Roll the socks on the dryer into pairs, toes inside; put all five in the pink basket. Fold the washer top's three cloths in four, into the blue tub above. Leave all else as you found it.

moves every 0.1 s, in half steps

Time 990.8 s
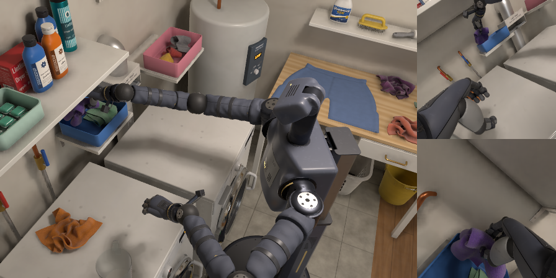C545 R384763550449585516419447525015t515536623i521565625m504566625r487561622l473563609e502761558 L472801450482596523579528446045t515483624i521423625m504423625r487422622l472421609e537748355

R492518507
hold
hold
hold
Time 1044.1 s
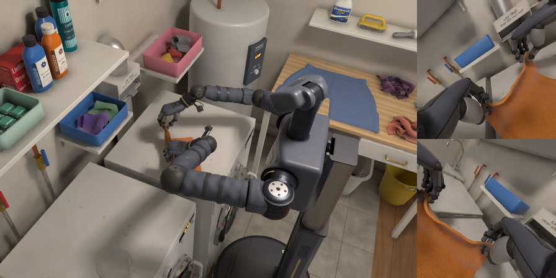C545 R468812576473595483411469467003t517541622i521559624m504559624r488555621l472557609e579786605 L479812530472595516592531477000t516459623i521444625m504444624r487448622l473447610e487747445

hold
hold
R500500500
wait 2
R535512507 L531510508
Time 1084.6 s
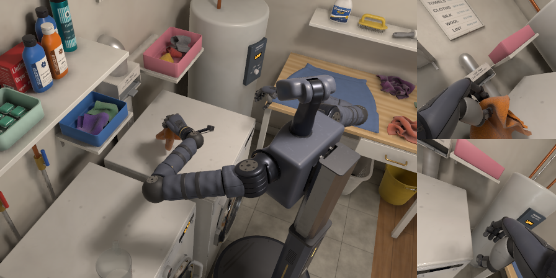C545 R584810624476597508441479578042t515519624i521575625m504575625r487576622l473578609e686782576 L477799564466579552547562436008t514463623i521440626m504440626r487445622l472444610e470768450

hold
hold
hold
hold
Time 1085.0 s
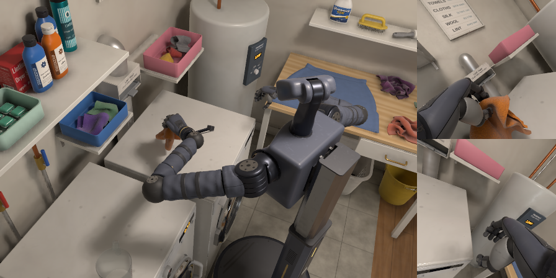C545 R584810624476597508441479578042t515519624i521575625m504575625r487576622l473578609e686782576 L477799564466579552547562436008t514463623i521440626m504440626r487445622l472444610e470768450

hold
hold
hold
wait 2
L497538516498496498500
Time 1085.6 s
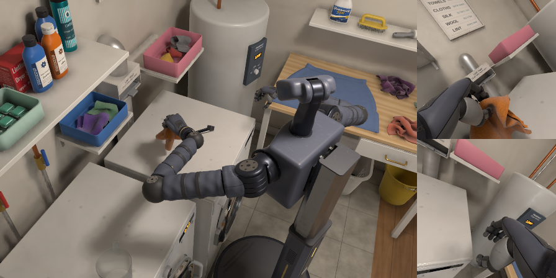C545 R584810624476597508441479578042t515519624i521575625m504575625r487576622l473578609e686782576 L477800564466579552547562437008t514463623i521440626m504440626r487445622l472444610e470768450

L496574528496492498500
L503578518494494496500e514536529
L514562497491498493500e509520511
L524554474489500491500e504510496
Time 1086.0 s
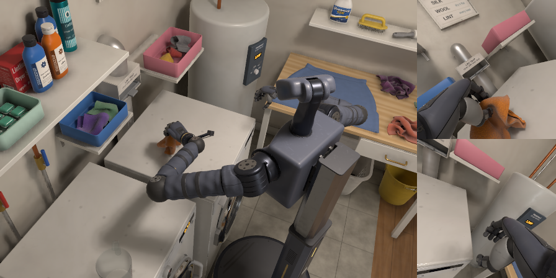C545 R584810625476597508441479578042t515519624i521575625m504575625r487576622l473578609e686782576 L478816566468583545552555435008t514464624i521441626m504440625r487445622l472444610e473775456

L531552462487500489500i500507498
L533552459483500487500
L531552462483500485500
L526552466483500485500m500504499
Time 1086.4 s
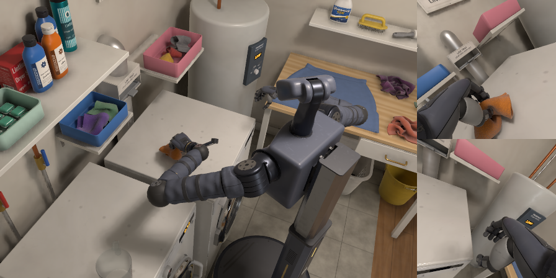C545 R584810624476597508441479578042t515519624i521575625m504575625r487576622l473578609e686782576 L486828557477591535557542429008t514465624i521442625m504441625r487445622l472444610e473778453

L524548468481500487500l500501500
L518538477483500487500t502489497
L511530485485500489500e498494506
L506518494491500493500
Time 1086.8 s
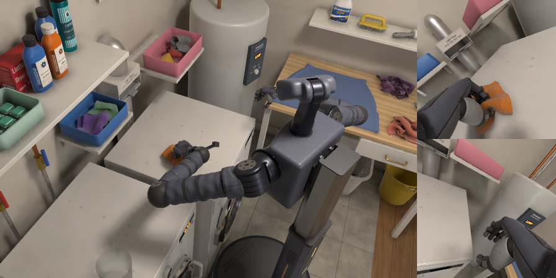C545 R584810624476597508441479578042t515519624i521575625m504575625r487576622l473578609e686781576 L489836553485596525560529425008t515465624i521442625m503441625r487446622l472445609e474778452

Lr500502500
Lt501487496i500506498
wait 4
L500504500500500500500
L500482500508500505500
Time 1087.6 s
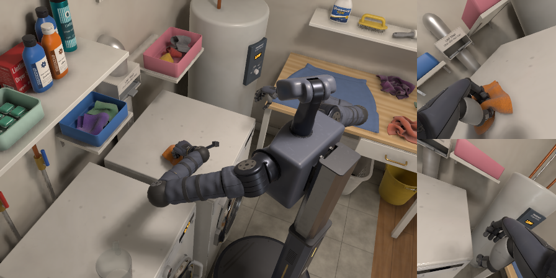C545 R585810624476597508441479578042t515519624i521575625m504575625r487576622l473578609e686781576 L489836553485596525560529425008t515465624i522442625m503441625r487446622l472445609e474778452

L498458502517500513500
L497442508521500518500
L499436516526500520500i499507498e498498498
L501440520526500520500e500500506
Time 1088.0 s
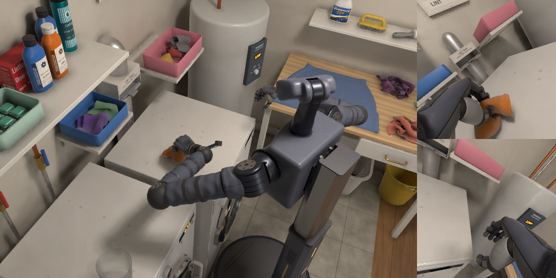C545 R584810624476597508441479578042t515519624i521575625m504575625r487576622l473578609e686782576 L489824555473588539555547431007t515464624i522442626m503441626r487446622l472445609e474778451

L502446522523500518500m501504498l500501500e503504510
L501468516515500511500
hold
hold
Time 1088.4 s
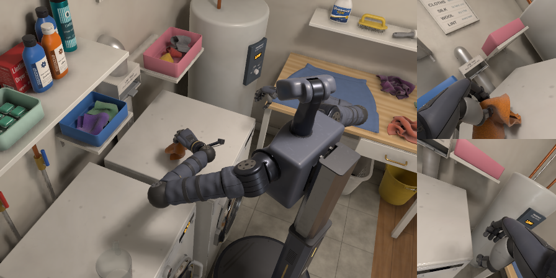C545 R584810624476597508441479578042t515519624i521575625m504575625r487576622l473578609e686782576 L489817559466581548550559437007t515463624i521441626m504441626r487446622l472446609e474779452

L500500498
hold
hold
L500500500
hold
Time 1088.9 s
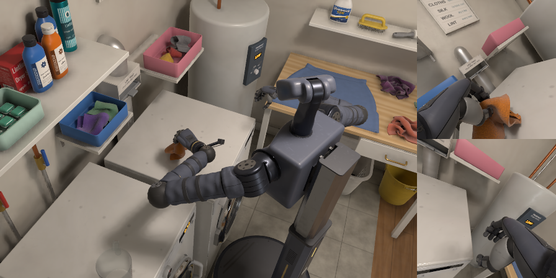C545 R584810624476597508441479578042t515519624i521575625m504575625r487576622l473578609e686782576 L489817558466581548550559437007t515463624i521441626m504441626r487446622l472446609e474779452

L508500503496494506500
L517500507493490513500
L523502508491486517500
L525504510491484519500
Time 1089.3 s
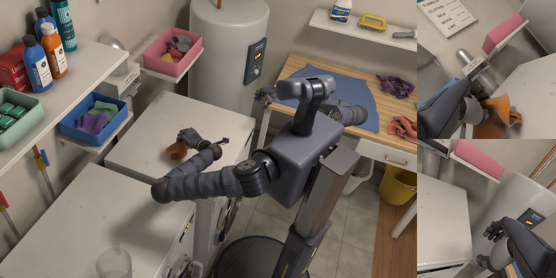C545 R584810624476597508441479578042t515519624i521575625m504575625r487576622l473578609e686782576 L492817560455579541550560438007t515463624i521442626m504441626r487446622l472446609e476781459

L527504510490484521500
L529504508488482521500
L531506508490482521500e531518568
L529506508490482521500
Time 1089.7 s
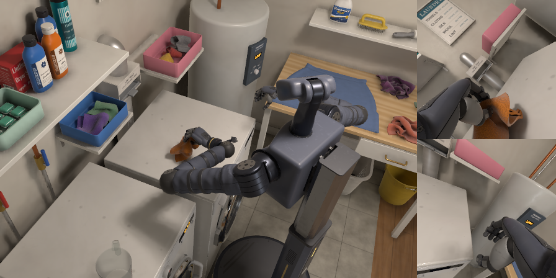C545 R584810624476597508441479578042t515519624i521575625m504575625r487576622l473578609e686782576 L498818561438574527548563439007t515463624i521442626m504441626r487446622l472446609e482787473

L527504506491484519500
L524506504493486515500
L514504501495492508500
hold
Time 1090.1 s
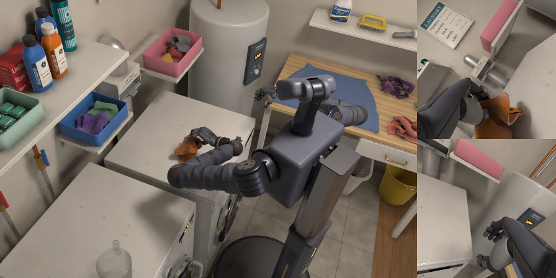C545 R585810625476597508441479578042t515519624i521575625m504575625r487576622l473578609e686782576 L501819562430569518547564440007t515463624i521442626m504441626r487447622l472446609e488790483

hold
L500500500
hold
hold
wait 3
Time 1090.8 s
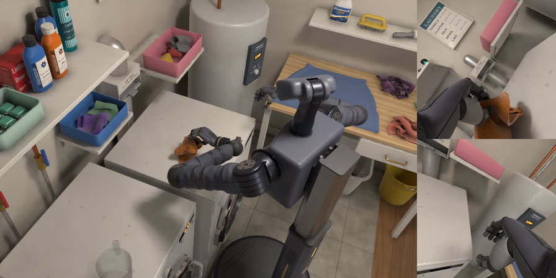C545 R584810624476597508441479578042t515519624i521575625m504575625r487576622l473578609e686782576 L501819562430569518548564440007t515463624i521442626m504441626r487447622l472446609e489790483

L510504505498502498500
L521508510494504498500
L527510514492504497500
L531512516492506495500
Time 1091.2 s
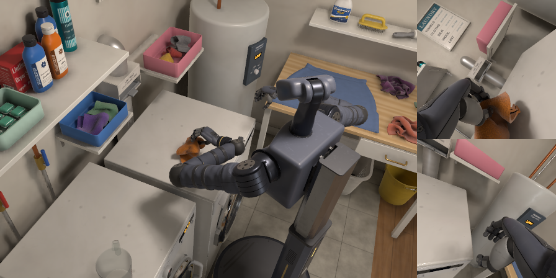C545 R584810624476597508441479578042t515519624i521575625m504575625r487576622l473578609e686782576 L505820564431571517547561436007t515463624i521442626m504441625r487447622l472446609e491791485

L531516516489506493500e515502519
L531518512487506493500e513502519
L527518510489506493500e513504515
L521516508491504493500
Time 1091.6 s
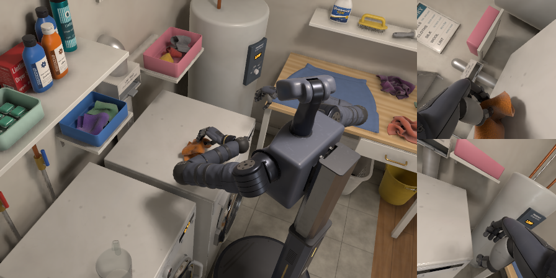C545 R584810624476597508441479578042t515519624i521575625m504575625r487576622l473578609e686782576 L512824566436576514547553429007t515464624i521442626m504441625r487447622l472446609e494792489

L510508505
L504502500498500498500m500504499
hold
hold
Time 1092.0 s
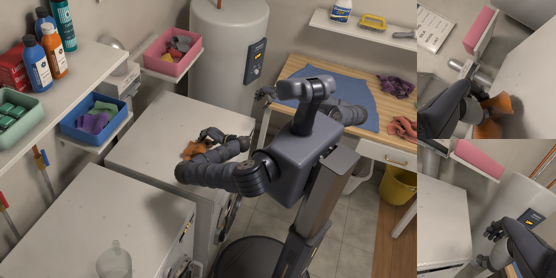C545 R584810624476597508441479578042t515519624i521575625m504575625r487576622l473578609e686782576 L514826567438577512548550428007t515464624i521442626m504442625r487447622l472446609e495792490

L500500500
Lr500501500
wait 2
L500500498500500498500
L500506496499496490500
L500512494501494482500
L499516492500492476500
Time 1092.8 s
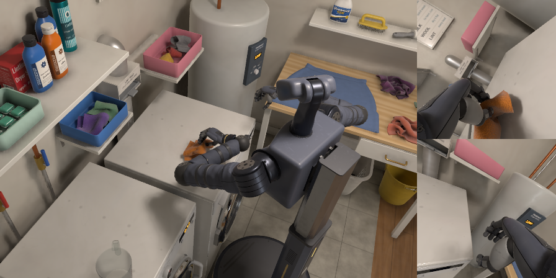C545 R584810624476597508441479578042t515519624i521575625m504575625r487576622l473578609e686782576 L514827566443582511553546429007t515464624i521442626m504442625r487448622l472446609e495794488

L499518490502490474500
L497518490504490474500
L497516490504490474500
L495516488506488475500
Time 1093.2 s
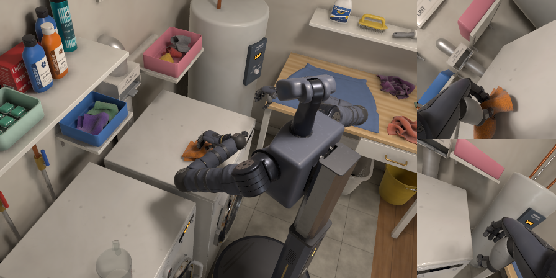C545 R584810624476597508441479578042t515519624i521575625m504575625r487576622l473578609e686782576 L514831564460591509567536435007t515464624i521443625m504442625r487448622l472446609e495797483

L495514488508488477500
L495514488508490479500e494508476
L493516486509490481500
L493514486509490481500
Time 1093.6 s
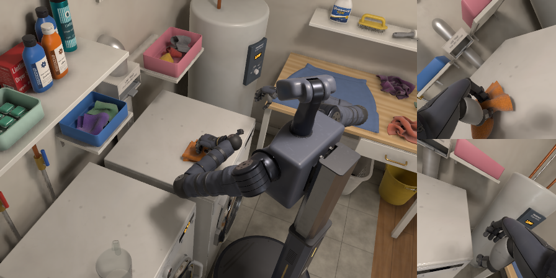C545 R584810624476597508441479578042t515519624i521575625m504575625r487576622l473578609e686782576 L514835562475596513577528443007t514464624i521443625m504442625r487448622l472446609e494800478

L495512488509490483500
L495508492505494492500
L498506496
hold
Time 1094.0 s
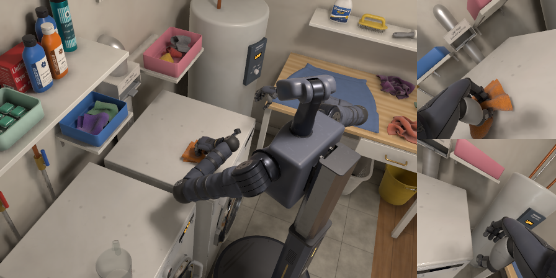C545 R585810624476597508441479578042t515519624i521575625m504575625r487576622l473578609e686782576 L513836560481597516582525448007t514465624i521443625m504442625r487447622l472446609e494802474

hold
L493498492500490498500
L489492489500482498500
L491494491498486498500t502491497i500504498m500502499r500499499l500498500
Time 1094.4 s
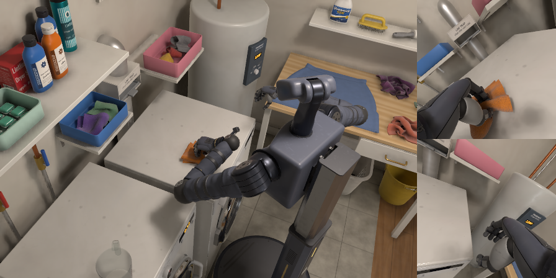C545 R584810624476597508441479578042t515519624i521575625m504575625r487576622l473578609e686782576 L512835559481597515586524455007t514465624i521443625m504442625r487447622l472446609e495802474

L496498496496492498500t502498499i500499499m500499499r500494500l500494500
L500500500496496496500t501508500i500490500m500491500r501490499l500486500
L502500500495498492500t501504500i500495500m500496500l500493500
L504498500495500490500t501512500i500487500m500488500r501491500l500490500
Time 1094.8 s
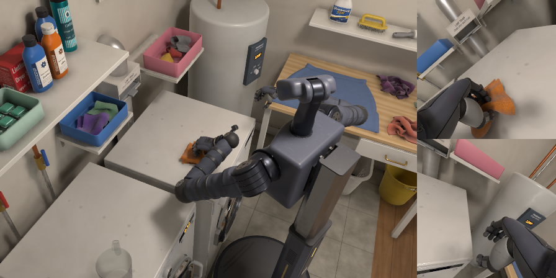C545 R584810624476597508441479578042t515519624i521575625m504575625r487576622l473578609e686782576 L512835558485598511588518456018t515470624i521437625m504436625r488438621l472435610e496803475

L506498500495500490500t501504500i500495500m500494500r500494500l501495500
L510496501497500492500t500511500i500489500m500485500r500489500l500489500
L514492501498500494500t500503500i500498500m500496500r499494500l500495500
L518484503t500510500i500491500m500491500r500488500l500489500
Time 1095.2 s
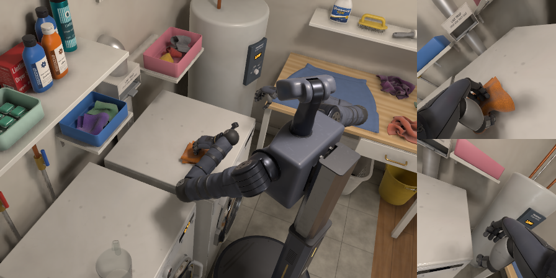C545 R584810624476597508441479578042t515519624i521575625m504575625r487576622l473578609e686782576 L515834558490599509589513456038t515479624i521427625m504425625r488428621l472426610e497803476

L520476505t500504500i500497500m500499500r500495500l500495500
L522472504t500511500i500489500m500491500r500489500l501488499e504490524
L518472505t500509500i500491500m500493500r500491500l501494500
L510484503r500493500
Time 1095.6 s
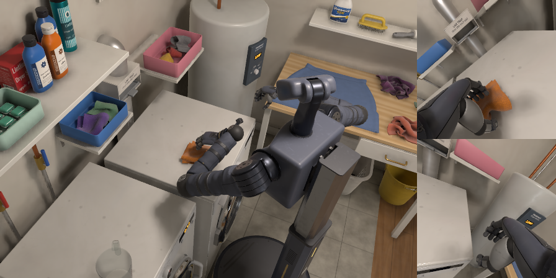C545 R584810624476597508441479578042t515519624i521575625m504575625r487576622l473578609e686781576 L519828560490599509589513456058t515490624i521416625m504416625r488416621l473414609e498801481

Ll500498500
hold
hold
L489508493505502510500t500502500i500499500m500498500r500498500l500498500
L481520487512502521500t500503500i500497500m500497500r500497500l500497499
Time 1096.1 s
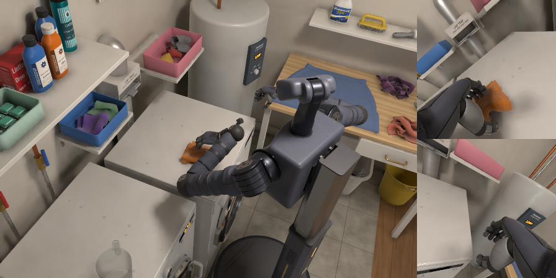C545 R585810625476597508441479578042t515519624i521575625m504575625r487576622l473578609e686782576 L518828559487599510588516456062t515492624i521414625m504415625r488414621l472412609e497801480

L479528486514502523500
L481532485512502521500
L487534493
L496532498502500504500t500497500i500504500m500503500r500503500l499500499
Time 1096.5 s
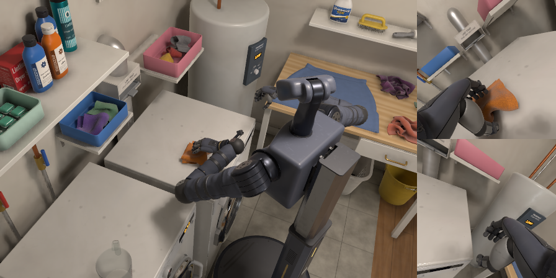C545 R584810624476597508441479578042t515519624i521575625m504575625r487576622l473578609e686782576 L514835557474595518584532456067t515494624i521412625m504412625r488412621l473413610e496803475

L498520502502500504500t500495500m500501500
L496508502502500506500t500496500i500504500m500503500r500503500
L492504503502500506500t500495500i500505500m500505500r500505500l499498499
L490504505502500504500t500495500i500506500m500509500r500505500l499502499
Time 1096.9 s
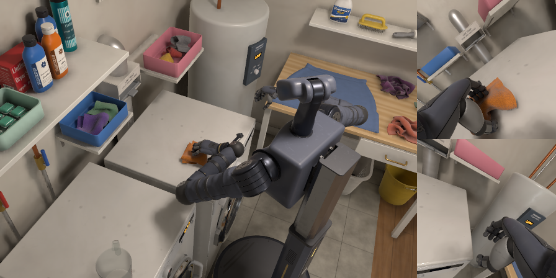C545 R585810624476597508441479578042t515519624i521575625m504575625r487576622l473578609e686781576 L513837557470593520583536457059t515490624i521417625m504416625r488416621l473417611e497804474

L488506505500500500500i500506500m500505500r500505500l499505498e494494502
L488508505498500496500t500492500i500505500m500507500r500508500
L488508505496500494500t500496500i500505500r500505500l500506499
L488508505t500493500i500508500m500508500r500508500l500505500
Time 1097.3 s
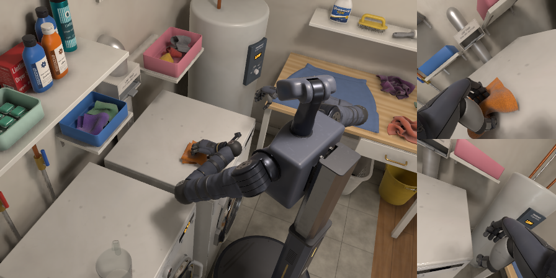C545 R585810624476597508441479578042t515519624i521575625m504575625r487576622l473578609e686782576 L511838558472594519584533456043t515483624i521424625m504424625r488424622l472422609e495803474

L490506505500500502500t500491500i500504500m500505500r500505500l500506500
L490506503503500508500t500490500i500507500m500508500r500508500l500505500
L492506503505500512500t500492500i500504500m500505500r500505500l500505500
L492504503507500514500t500495500i500508500m500505500r500505500l500505500
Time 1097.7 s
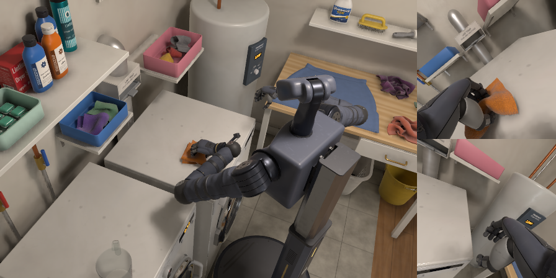C545 R585810624476597508441479578042t515519624i521575625m504575625r487576622l473578609e686782576 L509839559468592521582538457026t515473624i521431625m504432625r488432622l472430609e495803474

L494502502507500514500i500504500m500505500r500505500l500505500
L494502502507500512500t500497500i500505500m500505500r500505500l500505500
Lt500497500i500505500m500505500r500504500
L498502500500498502500t499496500m500503500
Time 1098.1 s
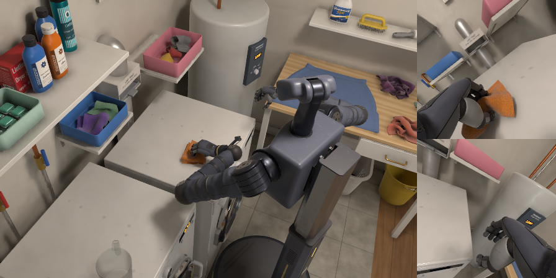C545 R585810624476597508441479578042t515519624i521575625m504575625r487576622l473578609e686782576 L508839560461589525579546459019t516471624i521436626m504437626r488437622l472436609e496803474

Lt500496499i499503499r500505500l500505500
L498502500500500500500t500491498i499505499m500504499r500506500l500505500
Lt501488497i499507498l500505500
Lm500504498
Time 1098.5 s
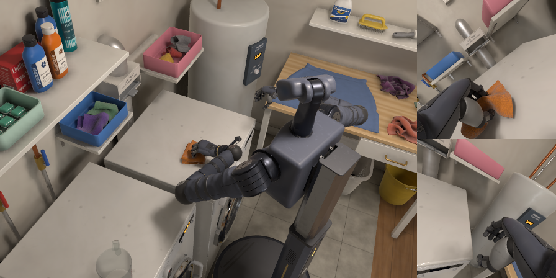C545 R585810624476597508441479578042t515519624i521575625m504575625r487576622l473578609e686782576 L508839560461588525578547459014t516468624i521438626m504438626r488441622l472441609e496803474

L500502498t500489497i500507498m501504498r500503499
Lr500503499
hold
Lm500504499l500501500
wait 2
L492476499501500510500
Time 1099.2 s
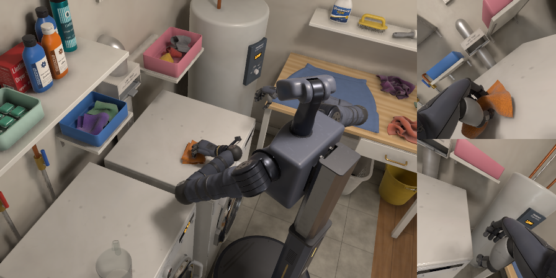C545 R585810624476597508441479578042t515519624i521575625m504575625r487576622l473578609e686782576 L508838560460588525578547459013t516467624i521438626m504439625r487442622l472443609e496803474

L482450499503502520500r500503500e481476509
L468438498506502524500m500504499e470468504
L460434495506502524500e468466496
L454432495506502522500e465464493
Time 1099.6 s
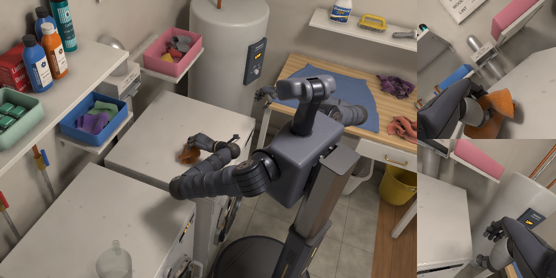C545 R584810624476597508441479578042t515519624i521575625m504575625r487576622l473578609e686782576 L500824559445579529567562460012t516466624i521438626m504440626r487444622l472443609e490797475

L449432494505500520500t500490497i500508498e465464489
L447434494503500518500e467464484
L447436494503500516500e469464482
L451444494505498514500r500502499l500501500e473466482
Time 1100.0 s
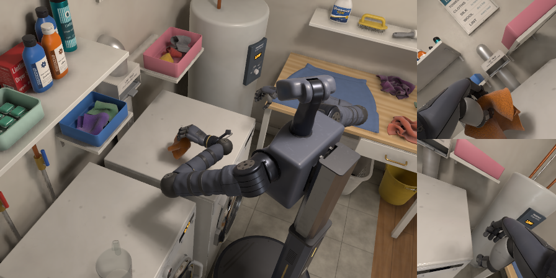C545 R584810624476597508441479578042t515519624i521575625m504575625r487576622l473578609e686782576 L488809558436570531559571462011t516465624i522438626m504440626r487444622l472443609e483789471

L459454493505498512500
L476472496503500508500
hold
hold
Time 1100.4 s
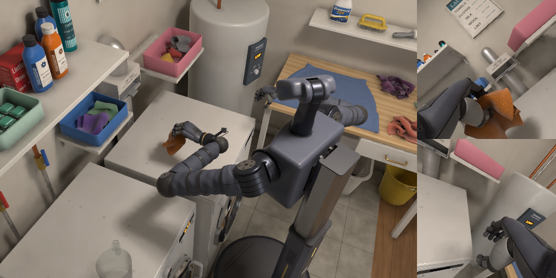C545 R584810624476597508441479578042t515519624i521575625m504575625r487576622l473578609e686782576 L484804557433567532556574463011t516465623i522438626m504440626r487444622l472444609e480785469

hold
hold
hold
hold
